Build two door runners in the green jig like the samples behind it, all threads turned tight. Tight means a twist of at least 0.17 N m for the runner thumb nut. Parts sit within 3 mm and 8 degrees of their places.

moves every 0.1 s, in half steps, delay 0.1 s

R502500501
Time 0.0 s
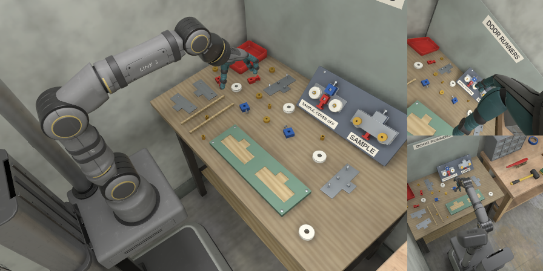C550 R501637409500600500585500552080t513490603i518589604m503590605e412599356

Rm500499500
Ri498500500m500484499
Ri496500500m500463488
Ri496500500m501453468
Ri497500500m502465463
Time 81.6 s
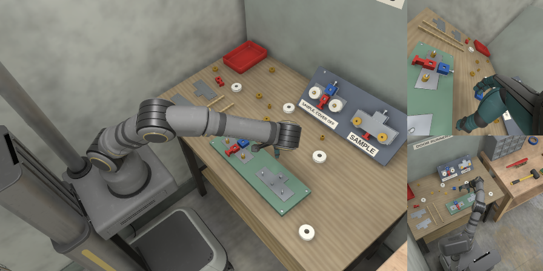C550 R527697395498600502514498599065t513500604i518578605m503578605e454624366

R633504491497600497500
R622512493497592497500
R598532495499572497500
R569554497499552497500
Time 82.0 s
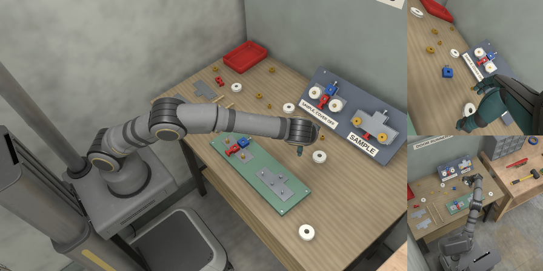C550 R549698393499600501566500576065t513500604i518578605m503578605e459630372

R539562499
R517554500498514499500
R504536499
hold
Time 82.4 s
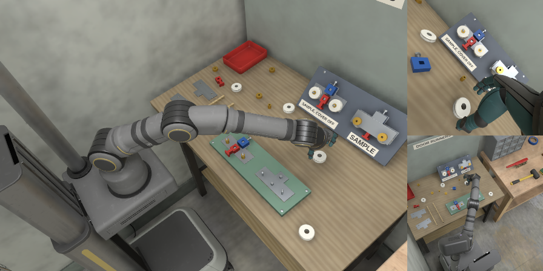C550 R558707392499600500581500559065t513500604i518578605m503578605e464637376

hold
hold
hold
hold
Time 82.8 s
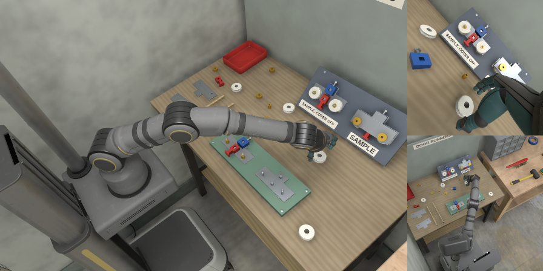C550 R558709392500600500581500558065t513500604i518578605m503578605e464637376

hold
R500504500t500506500i500494500m500495500
R500510500
R500518500t500506500i500494500m500495500
R500522500t500505500i500494500m500495500
R500522500t500505500i500494500m500495500
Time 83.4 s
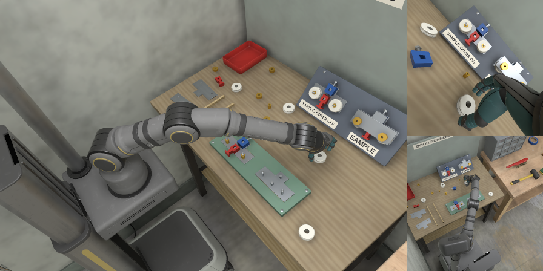C550 R558711392500600500581500558053t513506604i518572605m503573605e464638376

R500518500t500505500i500494500m500495500
Rt500505500i500495500m500495500
Rt500504500i500495500m500495500
Rt500504500i500495500m500495500
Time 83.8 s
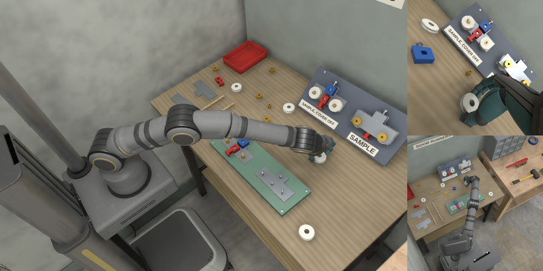C550 R558713392500600500581500558041t513512604i518565605m503567605e465640375

Rt500504500i500496500m500495500
Rt500499500i500501500m500495500
Rt500501500i499500500m500499500
Rt501512499i500493499m500497499
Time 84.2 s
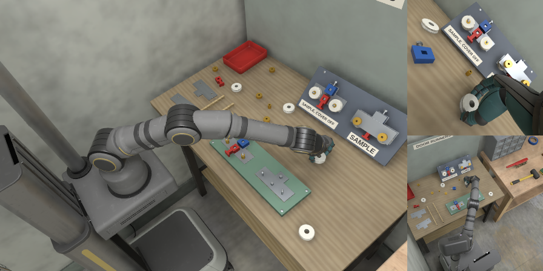C550 R558714392500600500581500558038t513512605i518563605m503562606e465640375

Rt502524495i500486497m500494498
Rm500493498
Rt501523494i499485496m500491497
Ri499484496
Rt501523494m501490497
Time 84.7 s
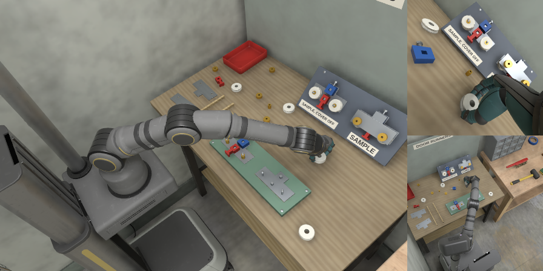C550 R558714392500600500581500558034t513515604i518561605m503562605e465640375

R500492500t501524494i499484496
R500482500t502525493i499484496
R499460502
R499436502t502526493i499483496m500490497
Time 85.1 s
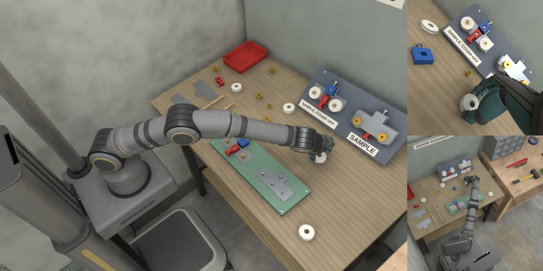C550 R558712392500600500581500558033t513515605i518561605m504562605e465639375

R490422503500498500500i499483495
R473424503499496502500t502527492i499482495m500489497
R442440507500492506500
R405462510500488511500t503528492
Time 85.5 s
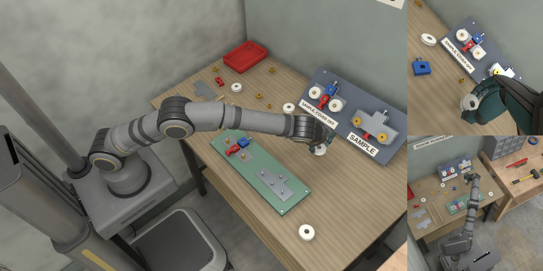C550 R555700393499600500581501559033t513515605i518561605m503562605e462633376

R374480514499484515500t503530490i499481494m501489496
R352492515498480516500
R341498517498478518500i499480494
R334500517498478518500
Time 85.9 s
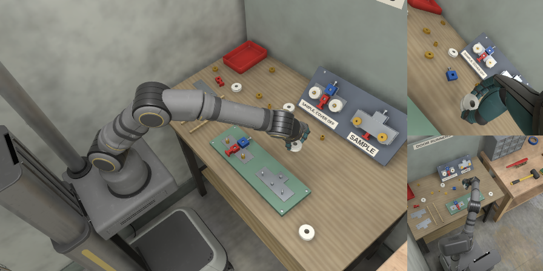C550 R535697395492600499575507566033t513515604i517561605m503562605e451619375

R341502517498478518500
R354502515496480516500
R383504513497484514500
R418508509496488511500
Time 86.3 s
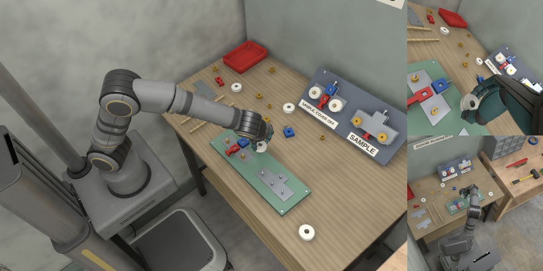C550 R509697397484599496566514574033t513515604i517561605m503562605e437607375

R454516505
R478522503
R493522502
hold
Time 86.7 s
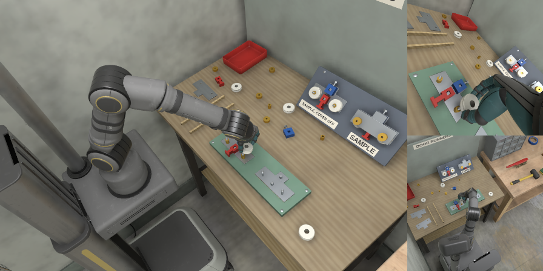C550 R501700398480598494562517577033t513515604i517561605m503562605e432605376

hold
hold
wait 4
R498500499502500501500
R494502498
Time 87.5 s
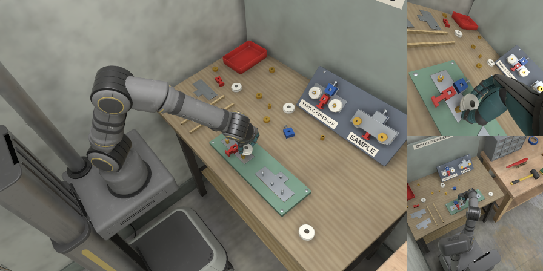C550 R501701398480598494562518577033t513515604i517561605m503562605e433605376

R491504497503500503500
R488504498
R490506498
R494506500
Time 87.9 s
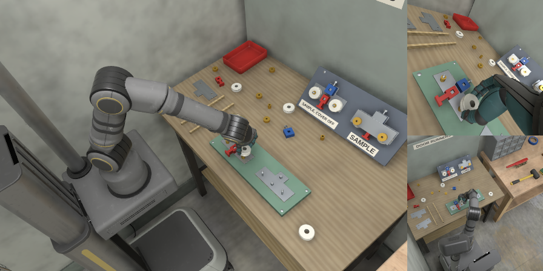C550 R499702398479598495562517577033t513515604i517561605m503562605e433605375

R498510499
R500510500t501530491
R500512500
R500510500
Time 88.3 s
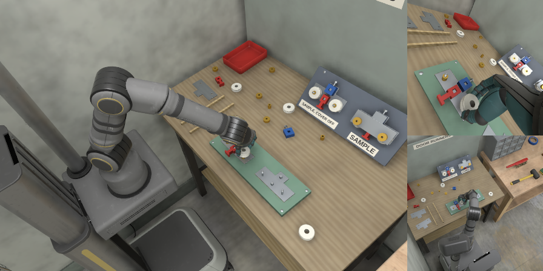C550 R499703398479598495562517577033t512515604i517561605m503562605e433605375

R500512500
R502510501
R502510501
R500508500
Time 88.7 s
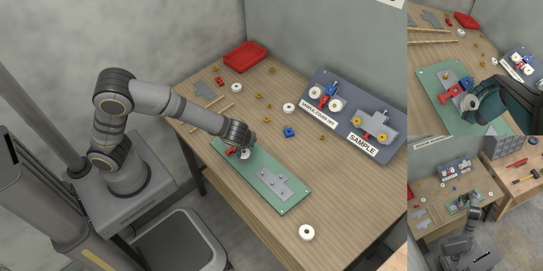C550 R499705398479598495562517577033t511515604i517560605m503562605e434606375

hold
R496504499
Rt504530491
R496502499
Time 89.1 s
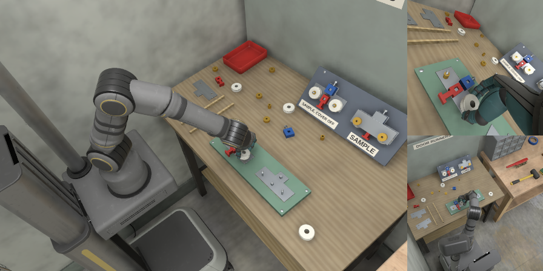C550 R498706398479598495562517577033t511515604i517560605m503562605e434606375

R496502499502500494500
R496502499505500487500
R494502498507500479500
R494504498507500475500
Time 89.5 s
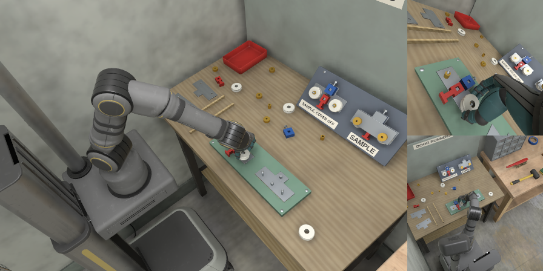C550 R498706398483598497562513577033t512515604i517560605m503562605e433606374

R496506499507500475500
R498508499506500479500
R498510499
R500512500503500492500
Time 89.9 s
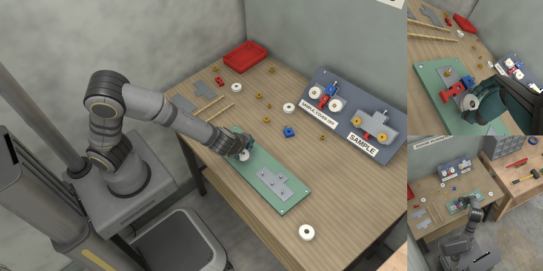C550 R497707398496600501563502577033t512515604i517560605m503562605e430605372

R500514500
R500512500
R500510500
hold
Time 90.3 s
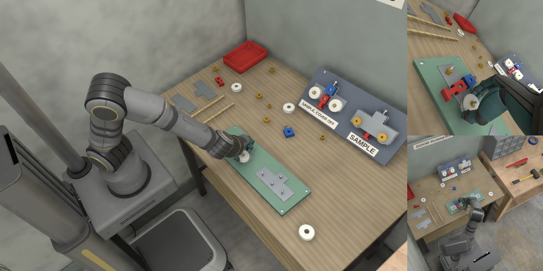C550 R497710397499600501563500578033t512515604i517560605m503562605e431605371

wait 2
Rt502520495i500487496m500493498
R502500501t500505500i500497500m500498500
Rt500499500i500501500m500501500
Rt500499500i500501500m500501500
R500498500t500499500i500502500m500502500
R500496500t500498500i500502500m500503500
R500484500t500494500i500507500m500507500
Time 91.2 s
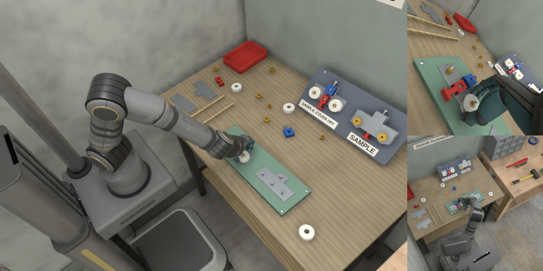C550 R497710398499600501563500578038t512512605i518563605m503563605e431605371

R502470501t501491500i500511500m500511500
R502448507t501489500i500514500m500513500
R501432520500498500500m500509500
R501440551500496500500i500505500
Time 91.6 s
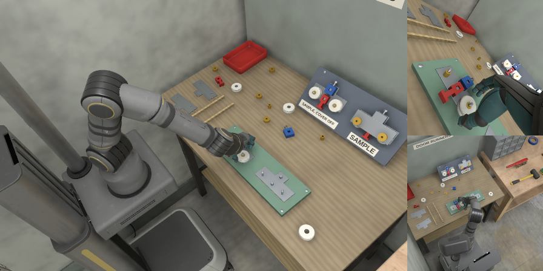C550 R497705398499600502563500577058t513504605i518574606m503575606e428604372

R499458585500492500500t500499500
R499478625500490500500
R500490653498486499500
R499496672498486499500
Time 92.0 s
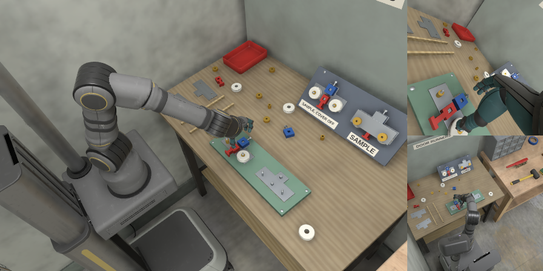C550 R497697409499600501560500580066t513500605i518579606m503579605e424602377

R499500678501484498500
R499500680501484498500
R499498680501484498500
R499498680501484498500
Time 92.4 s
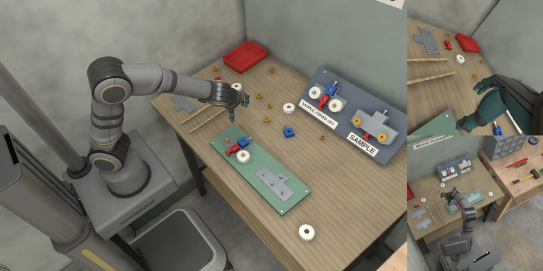C550 R497697438499600500553501585066t513500605i518579606m503579605e431604383

R499500678501486498500
R498504670501486498500
R499514655501488498500
R499536621501490498500
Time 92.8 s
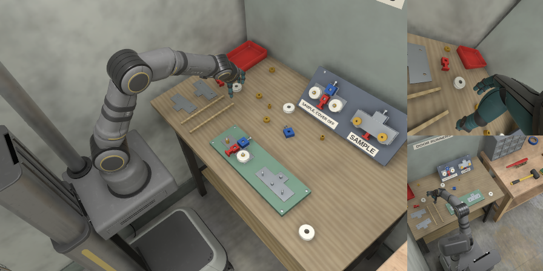C550 R497697467499600500546500589066t513500605i518579606m503579605e438610397

R500556583
R501562543
R502552518502498501500
R503534503
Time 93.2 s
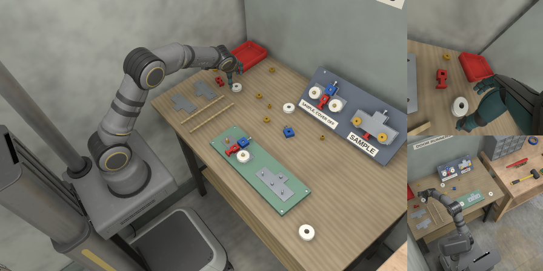C550 R497704484500600500542500591066t513500605i518579606m503579605e443619408

hold
hold
R501500498
hold
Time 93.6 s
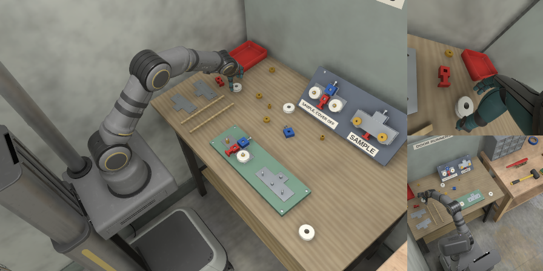C550 R497709485499600500541500591066t513500605i518579606m503579605e445621409

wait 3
R500504500t500502500i500498500m501497500
R500510500t500504500i500496500m501495500
R501518498
R501522498t500504500i500496500m500495500
R501522498t500504500i500496500m500495500
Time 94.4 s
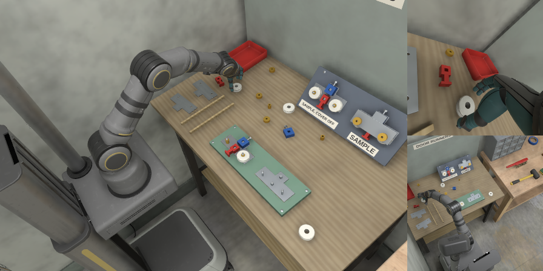C550 R497710485500600500541500591059t513503605i518576606m504575605e446622409

R500518500i500496500m500495500
R500510500501500498500t500504500i500496500m500495500
Ri500496500m500495500
Rt500504500i500496500m500495500
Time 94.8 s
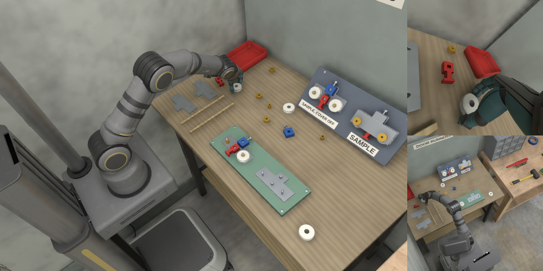C550 R497713485500600500541500591050t513507605i518571606m504569606e447623409

Rt500504500i500496500m500495500
Rt500504500i500495500m500494500
Rt500504500i500495500m500495500
Rt499500500i500494500m500499500
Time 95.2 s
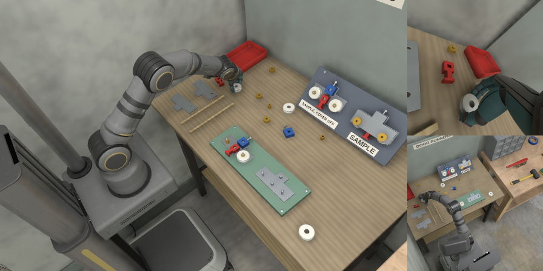C550 R497714485500600500541499591040t513511605i517566606m504563606e447623409

R501500498t500499500i500494500
Ri500494500
Rt501508499i500496499m500496499
Rt501521496i500490497m500493498
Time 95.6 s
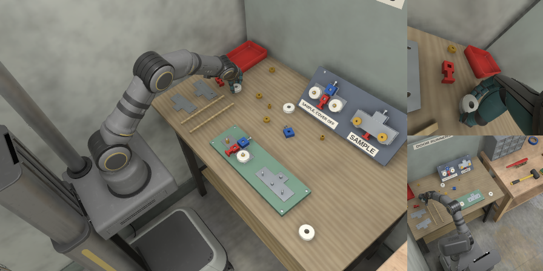C550 R497714485500600500541499591039t513510605i518560606m504562606e447623409

Rt502531492i500484495m500490497
R501492498t502531491i499482494
R501482498t503531491i499480494m500488496
R501460498
